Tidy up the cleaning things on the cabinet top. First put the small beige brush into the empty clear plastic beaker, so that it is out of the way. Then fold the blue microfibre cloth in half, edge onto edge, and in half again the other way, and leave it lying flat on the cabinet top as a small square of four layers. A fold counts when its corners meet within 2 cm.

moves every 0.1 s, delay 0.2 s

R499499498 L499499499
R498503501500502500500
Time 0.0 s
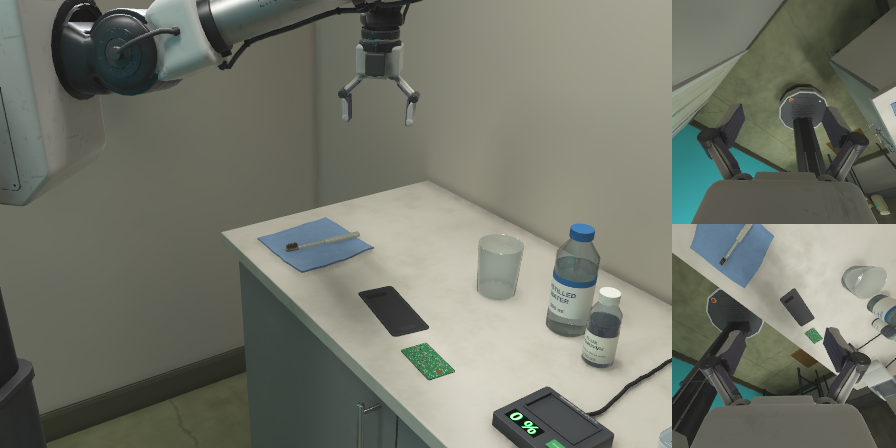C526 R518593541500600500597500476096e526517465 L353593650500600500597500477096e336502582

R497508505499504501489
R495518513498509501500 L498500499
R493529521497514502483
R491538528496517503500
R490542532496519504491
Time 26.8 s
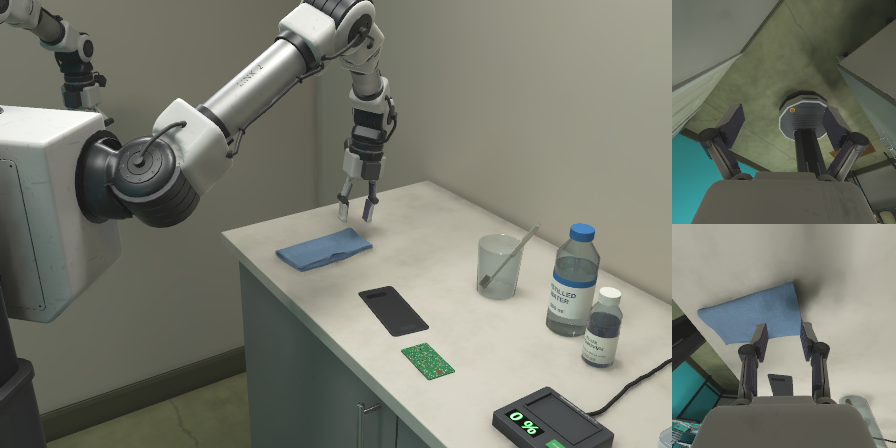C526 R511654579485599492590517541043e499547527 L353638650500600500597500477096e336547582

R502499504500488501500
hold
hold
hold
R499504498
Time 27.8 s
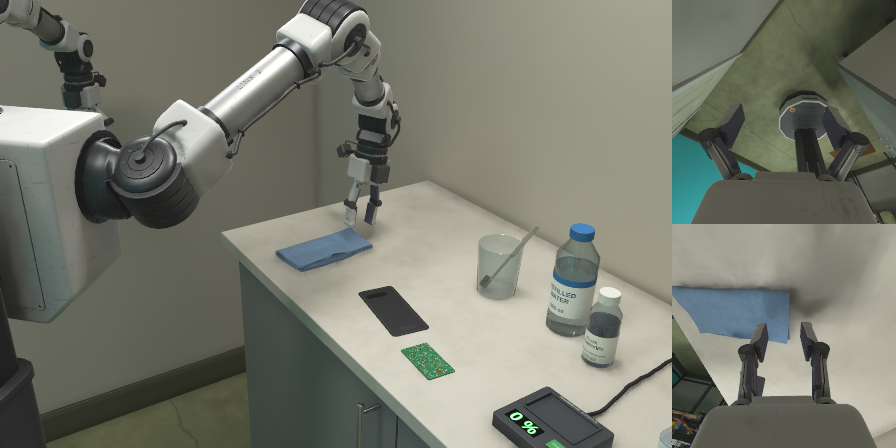C526 R513661581485598489580518558043e498553533 L353638650500600500597500477096e336547582

R497511498
R496506497500500500488
R495502496500500500500
R494502496500500500487
R493502495
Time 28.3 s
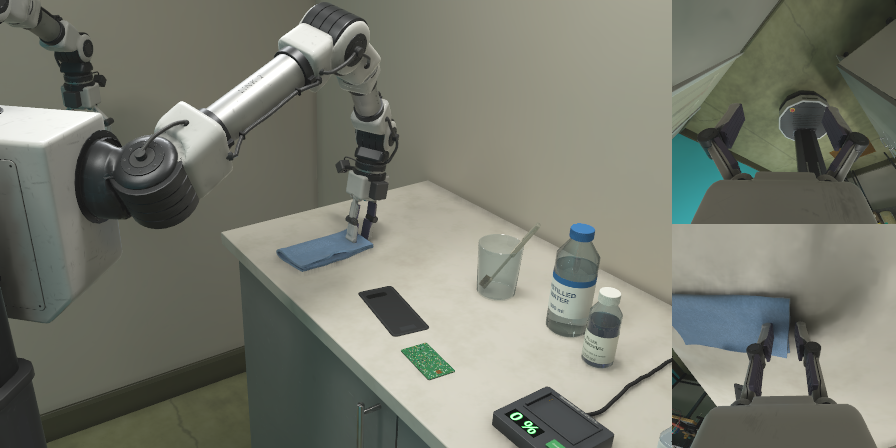C526 R513667581486599490580517558027e498556535 L353638650500600500597500477096e336547582

R494502495500500500492
R494503495500500500493
R495503495
R495503495
hold
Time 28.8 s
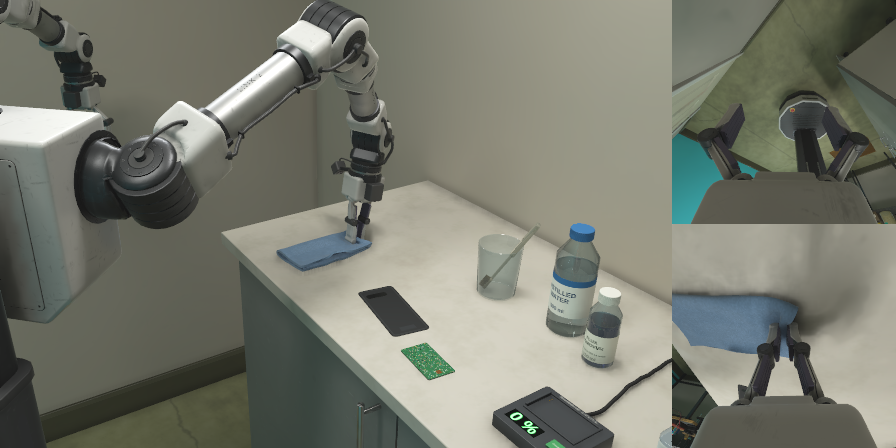C526 R510667579486599490580517558009e498555534 L353638650500600500597500477096e336547582

hold
hold
R497500497
R496495496501500499500
R493486494502500497500
R489478492503500495500
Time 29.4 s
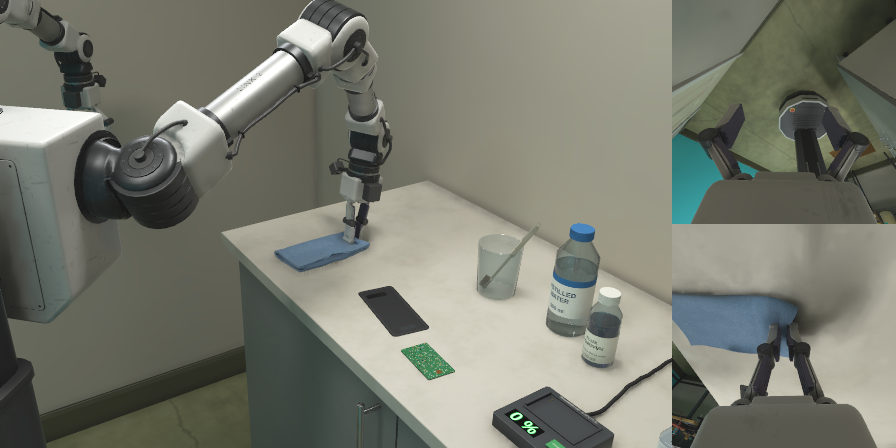C526 R509666578487599490580517558009e498554533 L353638651500600500597500477096e336547582

R483473489504500495500
R478472485504500495500
R472475481504500495500
R468480477504500494500
R465489475504500494500
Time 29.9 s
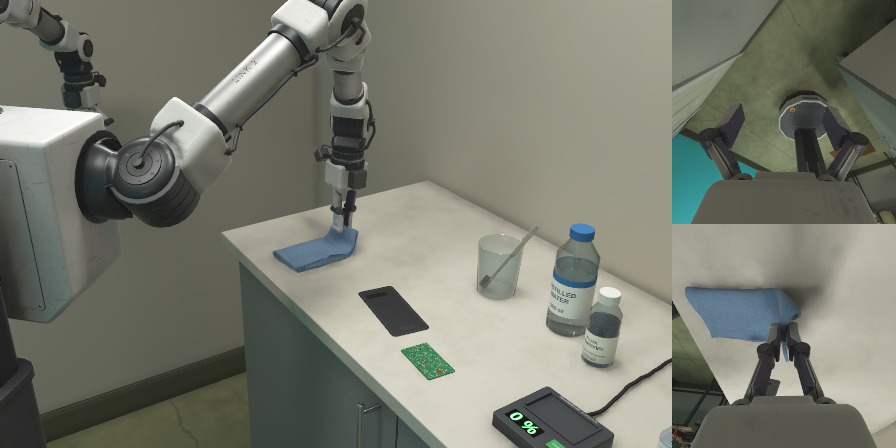C526 R501655573495600497581506559009e496540524 L353638650500600500597500477096e336547582

R464498474504500493500
R466507475504500493500
R468514477504500494500
R475519482504500496500
R481520486503500497500
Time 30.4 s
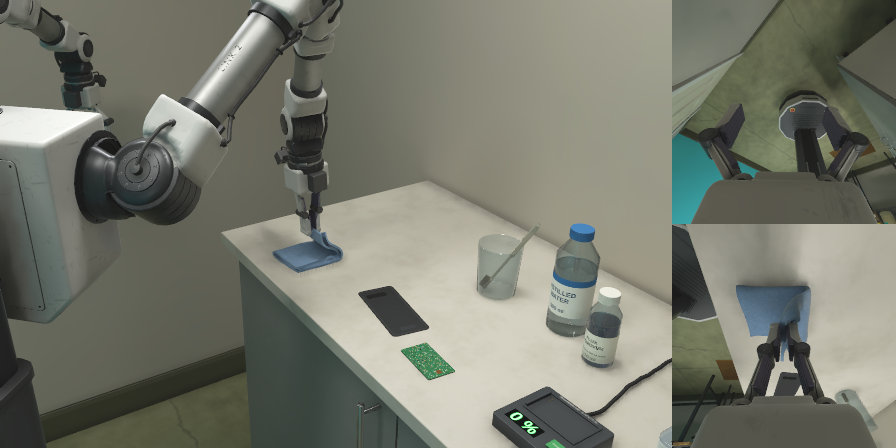C526 R485655562507600504581492559008e487531523 L353638650500600500597500477096e336547582

R488516490
R493510494
R497504496
hold
hold
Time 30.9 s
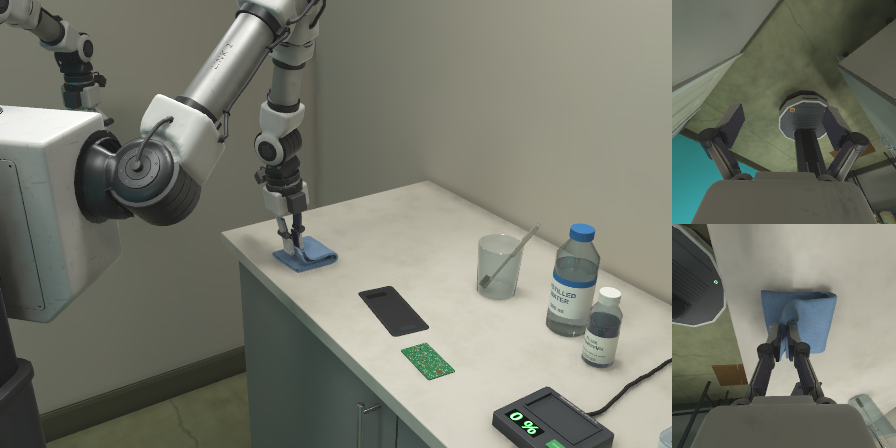C526 R479662558510599507580488558008e482533530 L353638651500600500597500477096e336547582

R499500499
hold
R499499499
R499496498
R498493498
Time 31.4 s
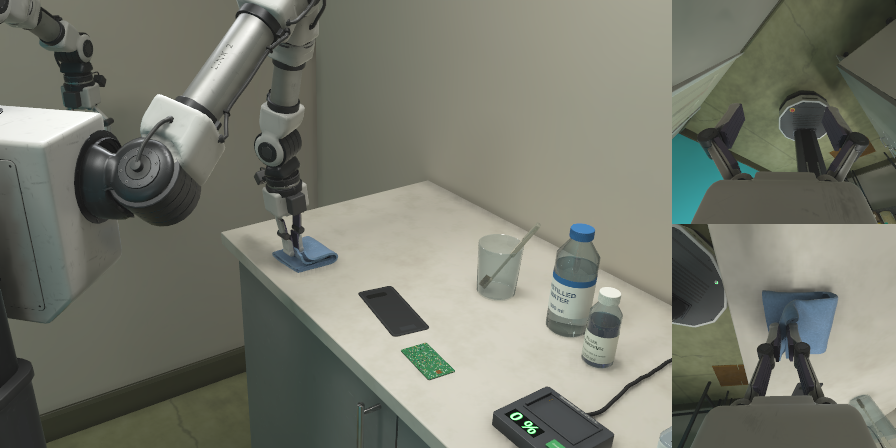C526 R479662558510599507580488558008e482533530 L353638651500600500597500477096e336547582

R497491497
R496495496
R496502495
R497507496
R498507498
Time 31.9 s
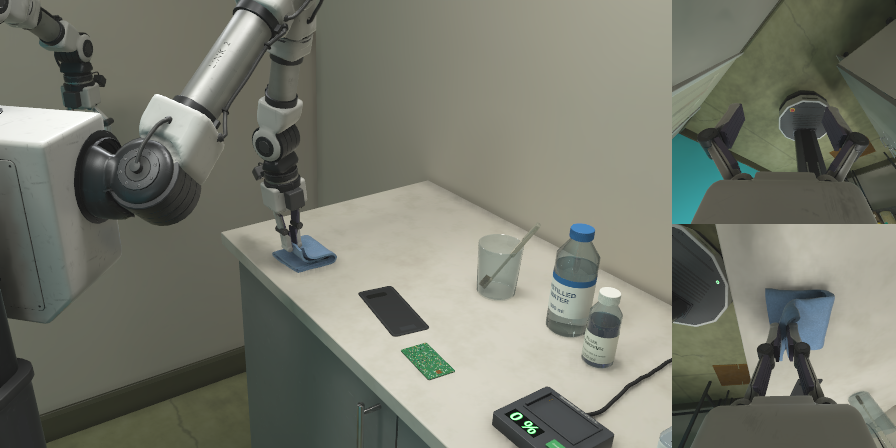C526 R478660557510599507580488558008e481531529 L353638650500600500597500477096e336547582

R499505499500500500506
hold
hold
hold
R498499498501500500505
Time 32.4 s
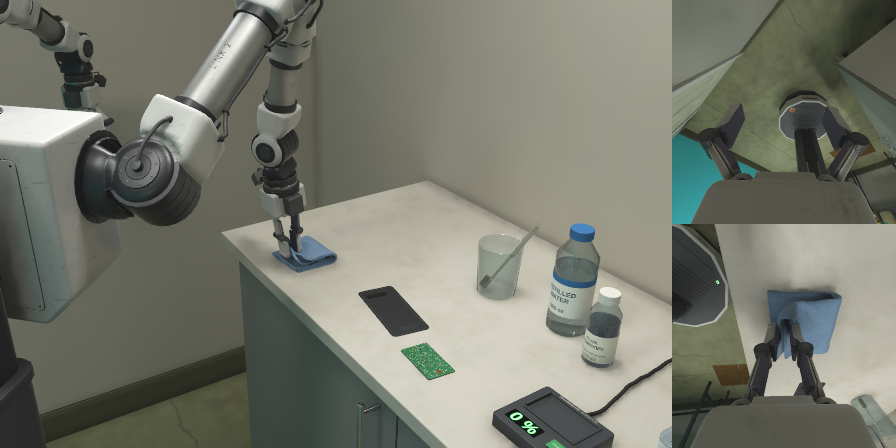C526 R478662557510599507580488558014e481533530 L353638650500600500597500477096e336547582

R497499497
R496497496500500500511
R495493495
R495488495500501500507
R495482496500504500500
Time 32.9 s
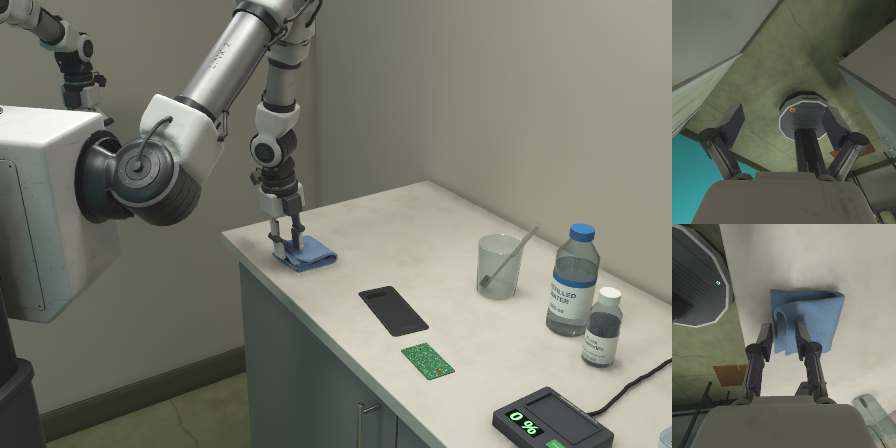C526 R477661556509599507580488558031e480531530 L353638651500600500597500477096e336547582

R497481497500511501500
R500484499500522502500
R503491500501532503504
R504496501501540503500
R504500502501544503503
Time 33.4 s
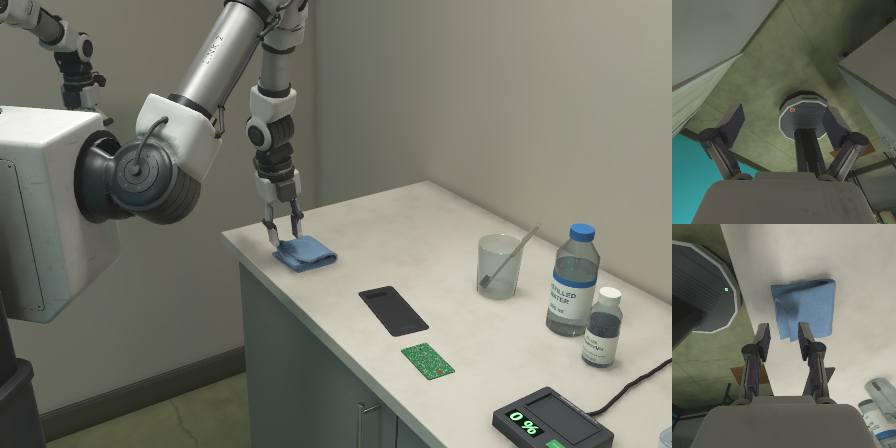C526 R476653556509599505593490535041e478526524 L353638650500600500597500477096e336547582

R504501502500545504500
R504501502500545504504
R504500502501545504500
R504500501501545503504
R504500501501542503500
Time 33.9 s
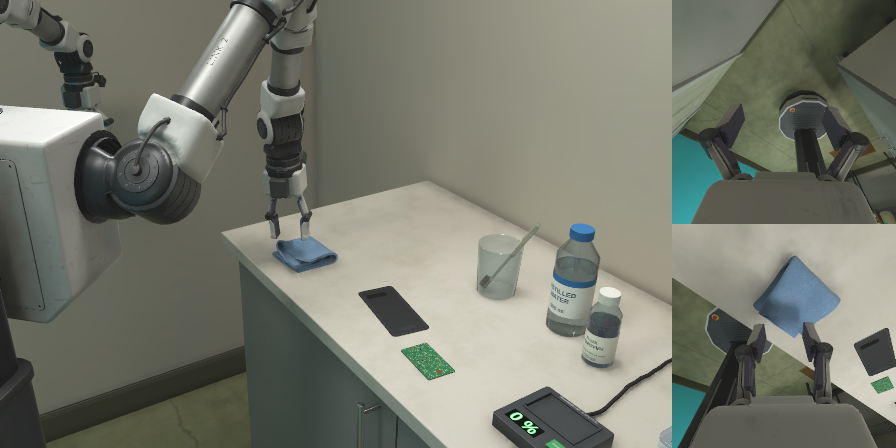C526 R478653557505600501592496462048e482527524 L353638651500600500597500477096e336547582

R503500501501536503500
R502500501500527503500
R501500500500516501500
hold
hold
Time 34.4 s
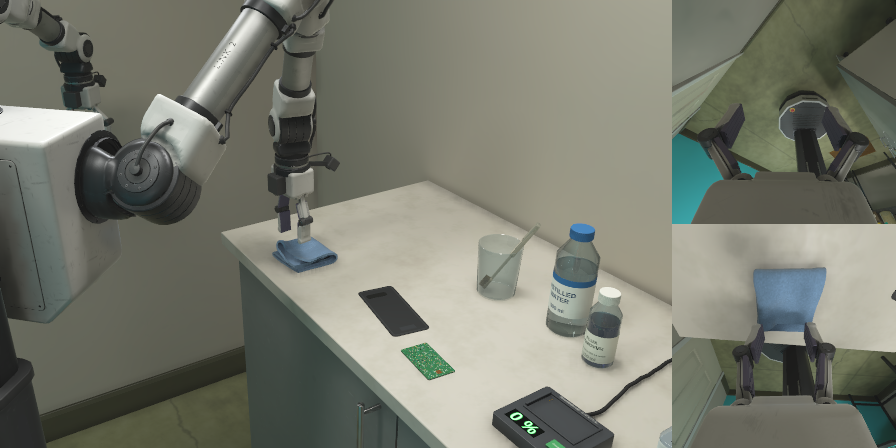C526 R480654558500600500560500420052e486529522 L353638650500600500597500477096e336547582

hold
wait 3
R500499498
hold
hold
hold
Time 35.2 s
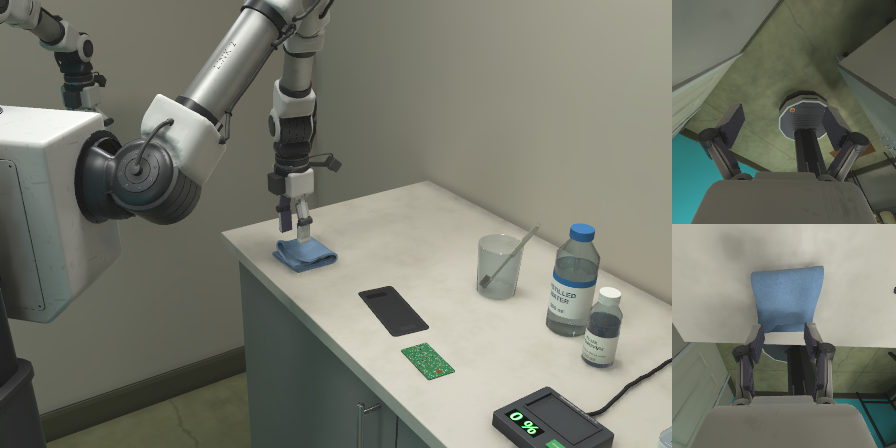C526 R480654558500600500559500419052e486529522 L353638650500600500597500477096e336547582

R498504498
R497510498
R495517496
R494520496
R494520495
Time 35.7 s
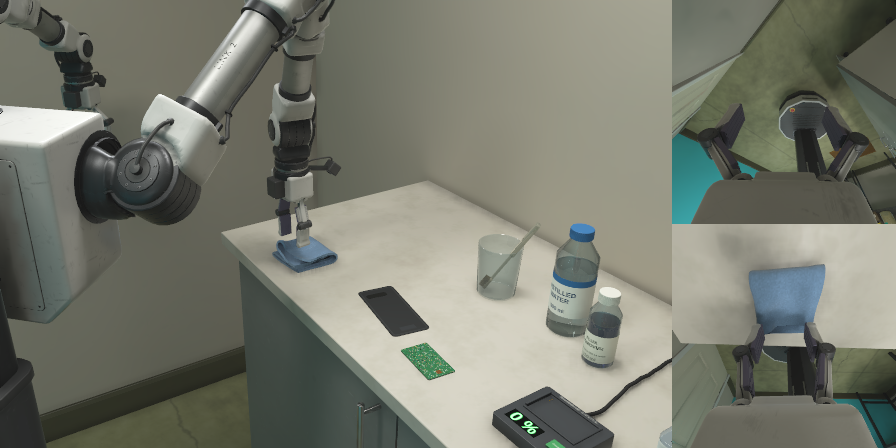C526 R479657558500600500559500419052e486531525 L353638650500600500597500477096e336547582

R495516496
R497511497
R498507497
R499503498
hold
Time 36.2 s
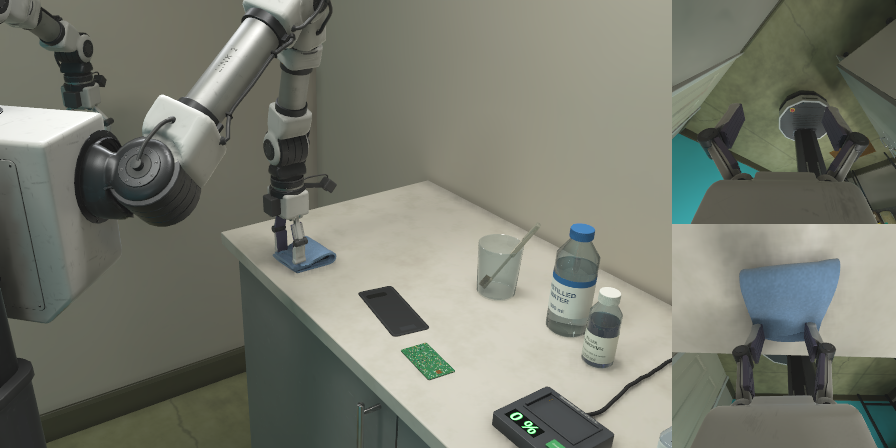C526 R478664557501600500559500419052e485536531 L353638650500600500597500477096e336547582

hold
R500496498
R500490498
R499481498
R499474498
R499475498
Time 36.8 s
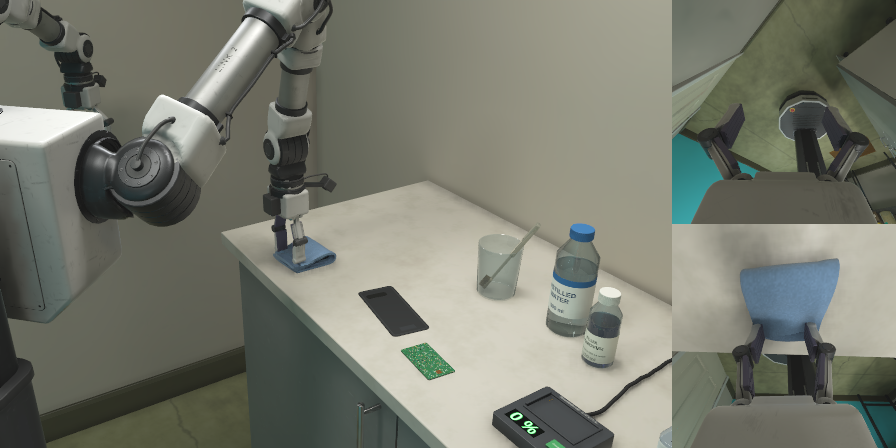C526 R478662557500600500559500419052e485533528 L353638651500600500597500477096e336547582

R499481498
R500490499
hold
hold
hold
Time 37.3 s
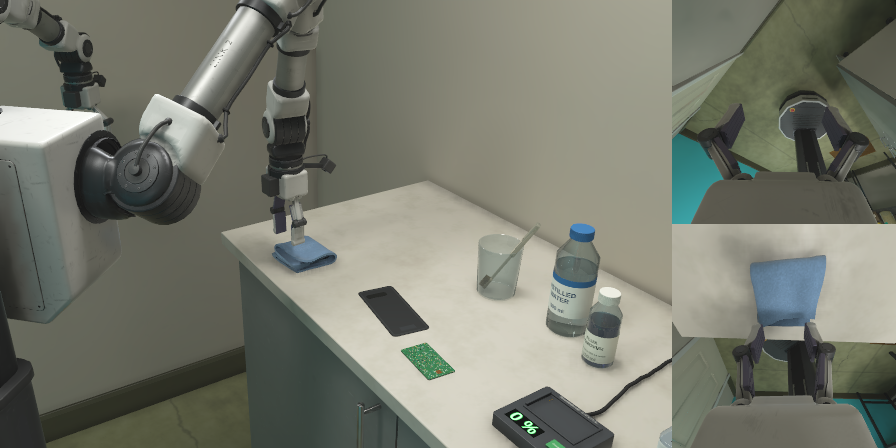C526 R477653557500600500559500419052e484528523 L353638650500600500597500477096e336547582

hold
R500500497500496500500
R500500497500490499492
R501501496500482497500
R502501496500475496500
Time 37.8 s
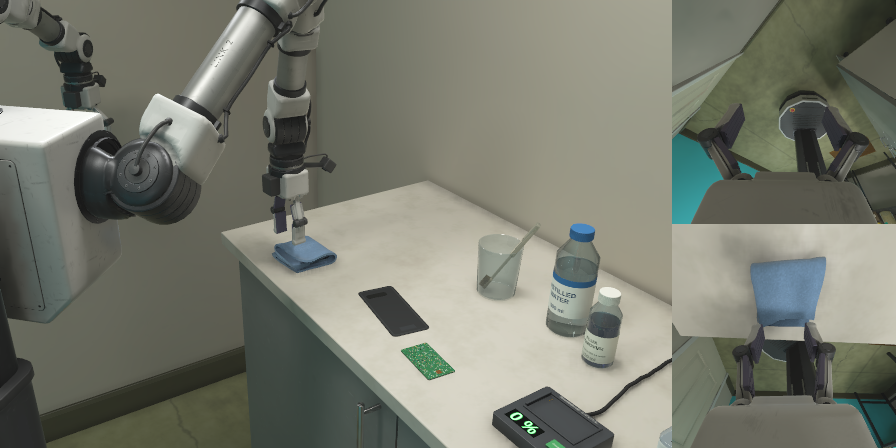C526 R478654557501600500563500422048e484528523 L353638650500600500597500477096e336547582

R503501495499469495500
R503501494499467495494
R503501493499466495500
R502501494499466495500
R502501494499467495500
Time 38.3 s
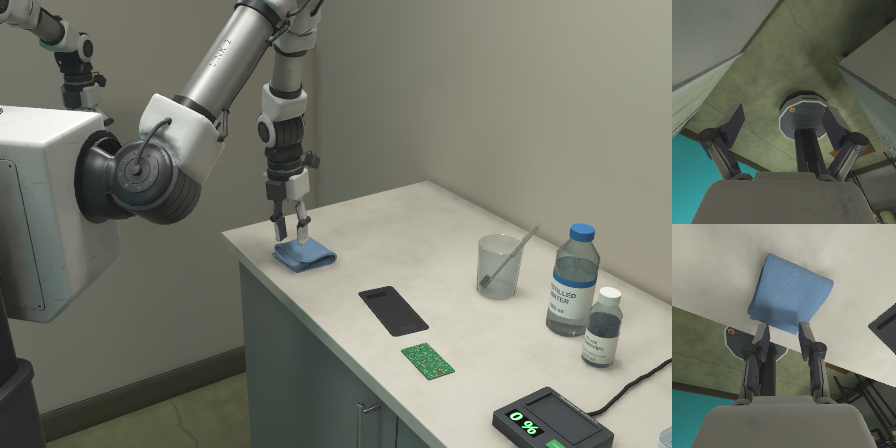C526 R479654555508600501592493462038e483528523 L353638650500600500597500477096e336547582

R502501495499467495493
R503501495500467495500
R503502494500467495500
R503502494500467495500
R502503495499467495496
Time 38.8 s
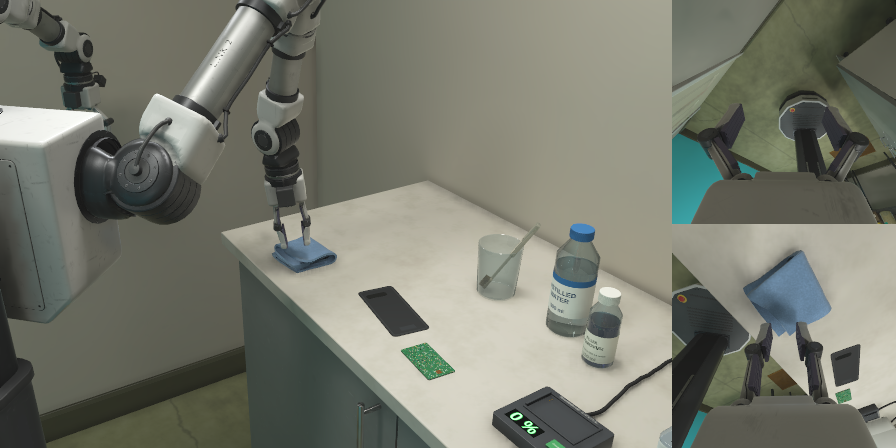C526 R481655553514599506597485517031e485528522 L353638651500600500597500477096e336547582

R502506496499472495500
R501512496499478496500
R500516497500487498500
R500517498500494499500
R500513499
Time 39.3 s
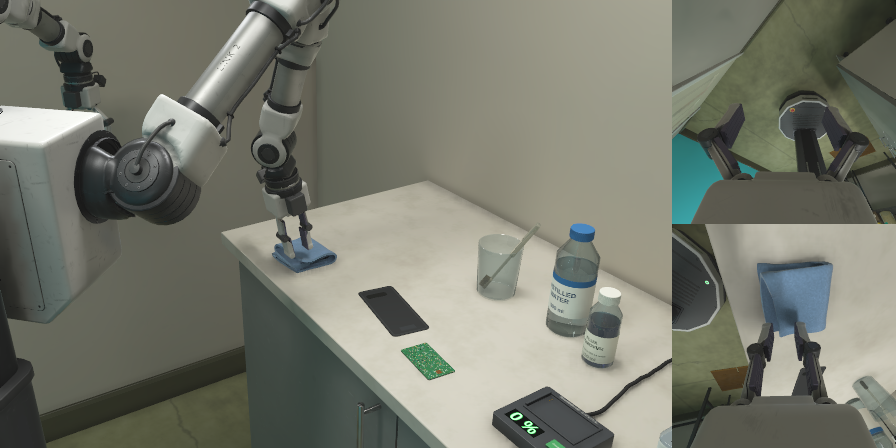C526 R482660551516598512580480556027e489532523 L353638650500600500597500477096e336547582

R500507500500500500494
R500502500
R501501500500500500490
R502501501500500499490
R503501502500500499492
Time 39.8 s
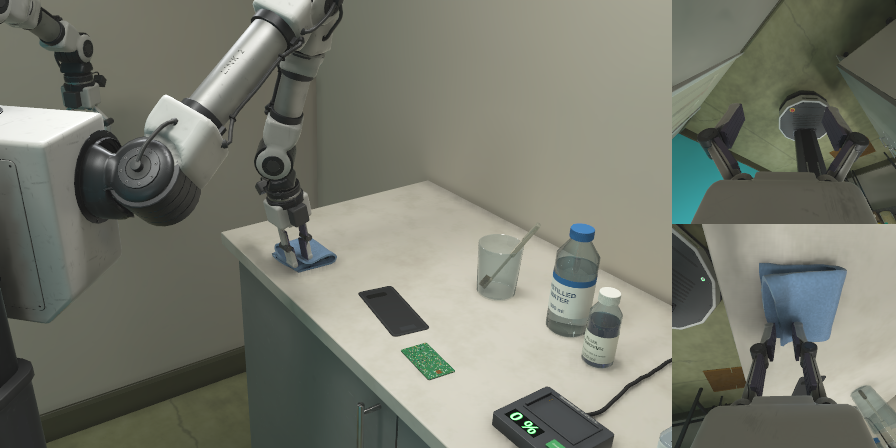C526 R482664551516598512580480557016e490536526 L353638650500600500597500477096e336547582

R503501502501500500494
R503501501
R502500501
R502500501
hold
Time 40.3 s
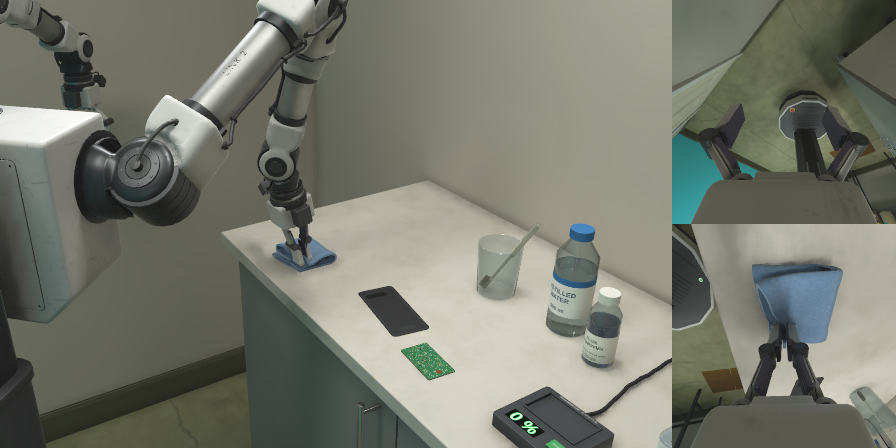C526 R484664553516598513579479557005e492537525 L353638650500600500597500477096e336547582

R500500499500500500490
hold
hold
R499500499
R499499499
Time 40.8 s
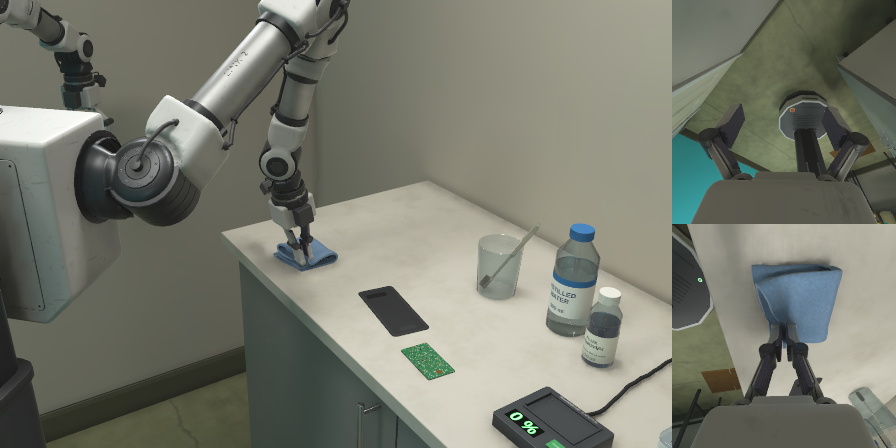C526 R484664553516598513579479557005e492537525 L353638650500600500597500477096e336547582

R498497499499500500500
R498496499497500502500
R497495499495500506500
R497495499495500508500
R497496500495500508500
R498499499496500505500
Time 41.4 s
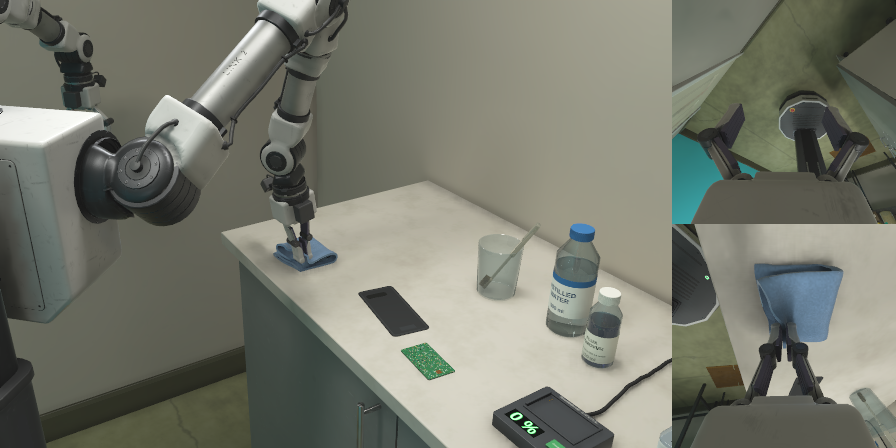C526 R484662553510599507580487558005e493535523 L353638651500600500597500477096e336547582

hold
R498500499
hold
hold
hold
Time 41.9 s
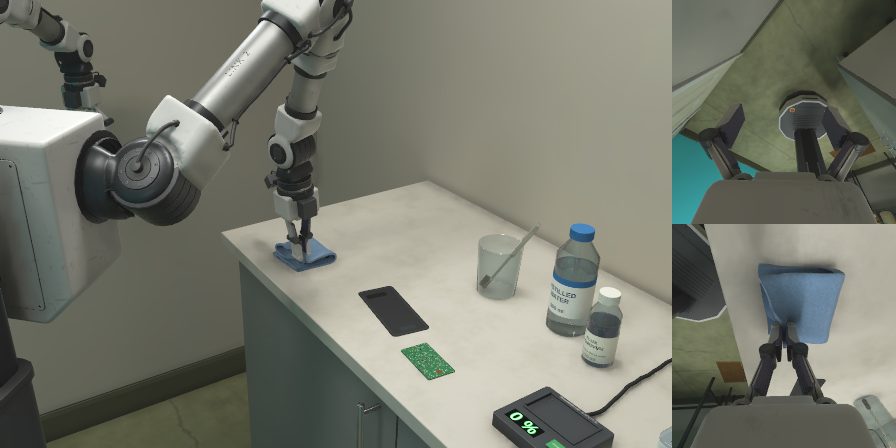C526 R483662553506600504581493558005e493536522 L353638651500600500597500477096e336547582

R499499498500500500510
hold
hold
hold
R499500499500500500505
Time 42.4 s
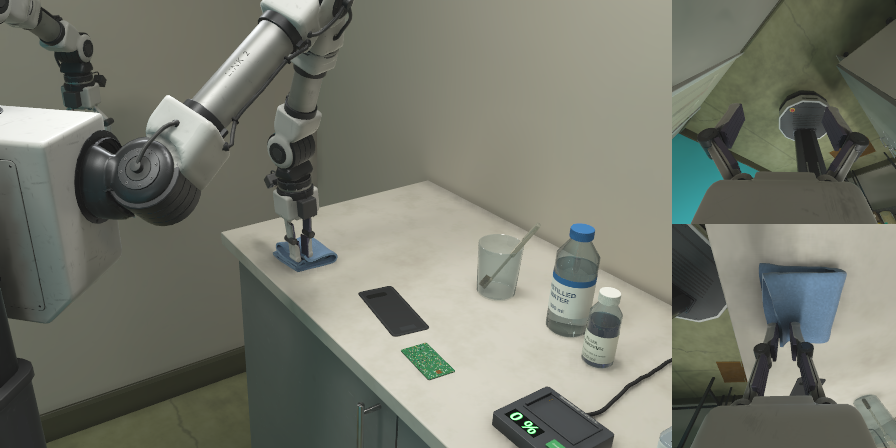C526 R483662553506600504581493558015e493535522 L353638650500600500597500477096e336547582

R498499498
R497498497500500500511
R496494496
R494489495500500500504
R494481495
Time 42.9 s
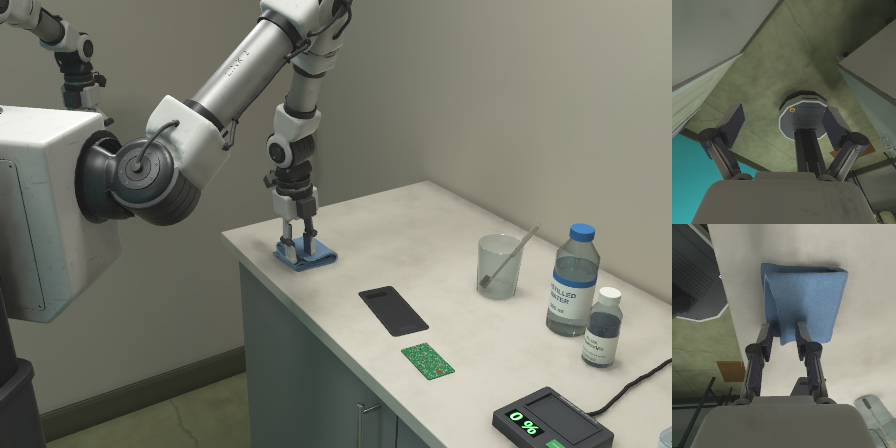C526 R483661553506600504581493558031e493535522 L353638651500600500597500477096e336547582

R495476496
R497477497
R498483498
R499491498
hold
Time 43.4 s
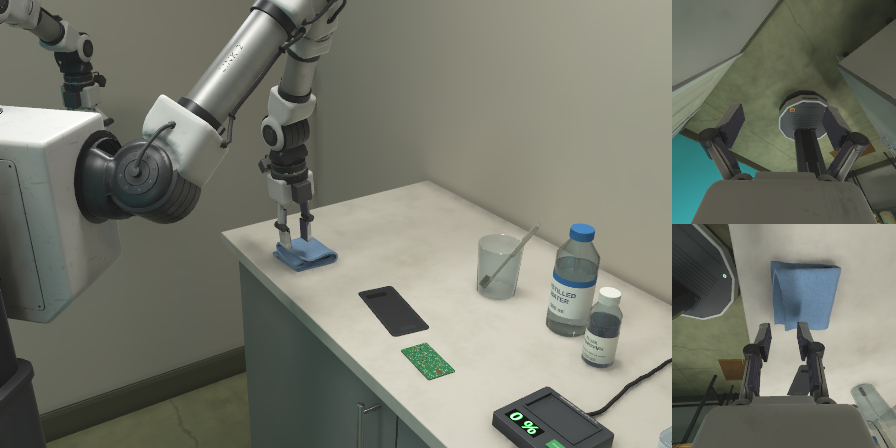C526 R481652551506600504581493558034e491528515 L353638650500600500597500477096e336547582

R500499499
hold
hold
hold
R497501502500500501496
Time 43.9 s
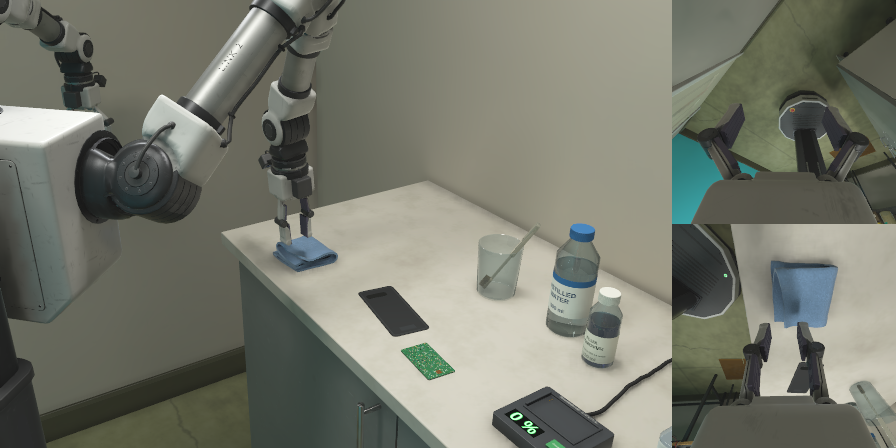C526 R481651552506600504581493558034e491527514 L353638650500600500597500477096e336547582

R494503508500500501486
R489507516498500502500
R485510523498500503490
R484513524498500504500
R486515520499500503500
R489516512
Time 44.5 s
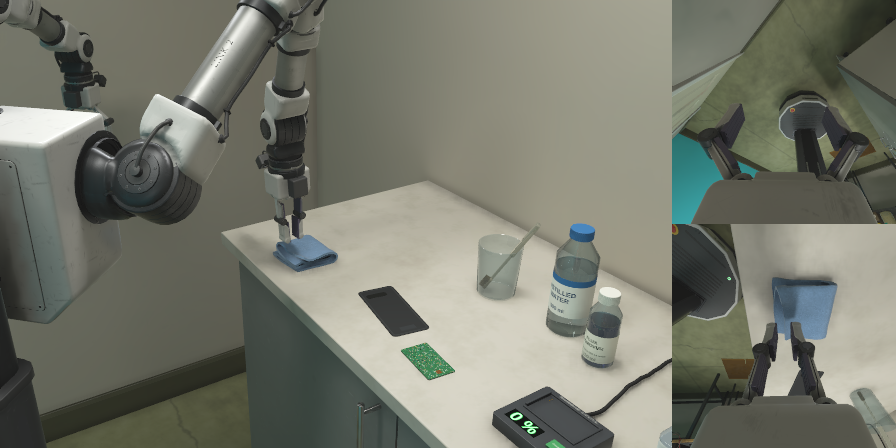C526 R477654559503600501581497558013e479529527 L353638651500600500597500477096e336547582

R491516505500500501500
R494514500
R495512499
R497509498
R498506498
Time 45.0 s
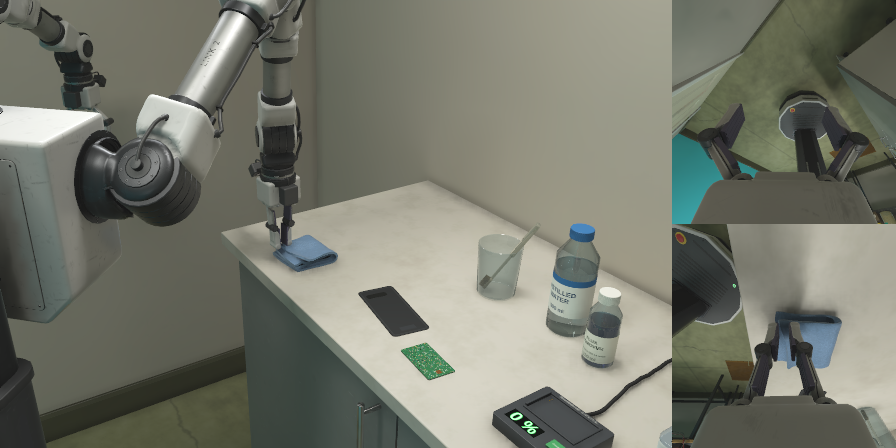C526 R472662563500600500581500558013e473534537 L353638650500600500597500477096e336547582

hold
hold
hold
R500495499
R500487499500500501511
R500473498
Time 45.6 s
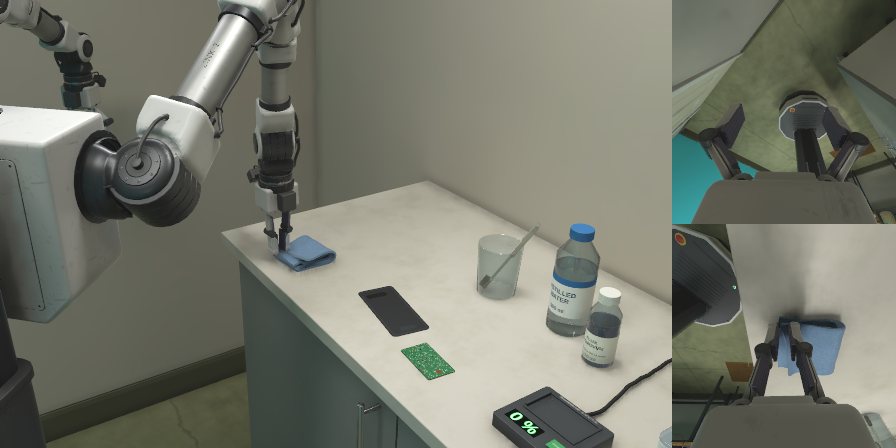C526 R472664563500600500581500558013e473534538 L353638650500600500597500477096e336547582

R500461498500500500529
R500451498
R499449498500500500517
R499458499
R500471499
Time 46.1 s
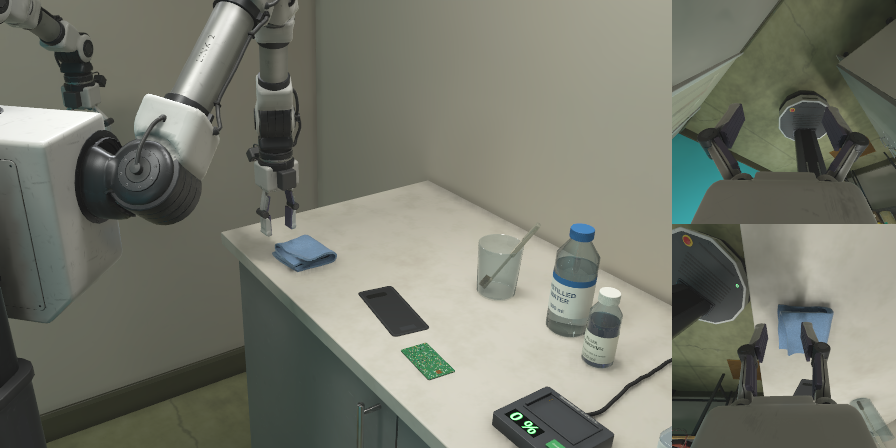C526 R472648563500600500581500558047e471522524 L353638650500600500597500477096e336547582

R501485500
hold
R500499499
hold
hold
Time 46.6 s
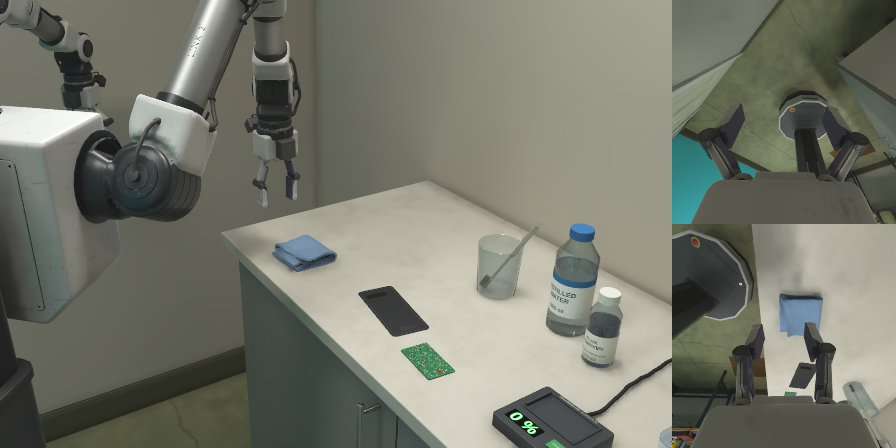C526 R472637564499600500581500558052e469518519 L353638651500600500597500477096e336547582

hold
hold
hold
hold
hold
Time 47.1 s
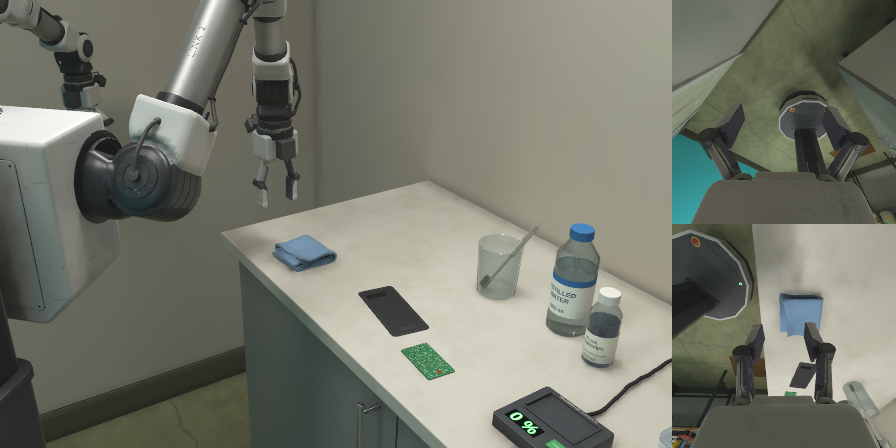C526 R472638563499600500581500558052e469517519 L353638650500600500597500477096e336547582

hold
hold
hold
hold
hold
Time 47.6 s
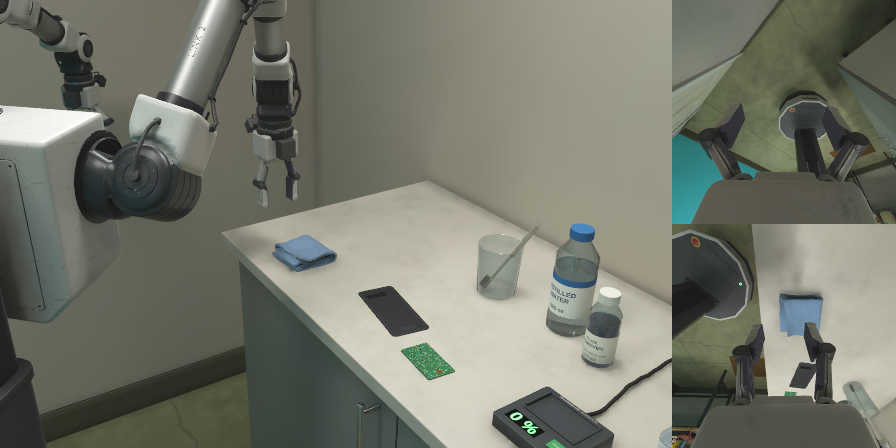C526 R472638563499600500581500558052e469517519 L353638651500600500597500477096e336547582

done
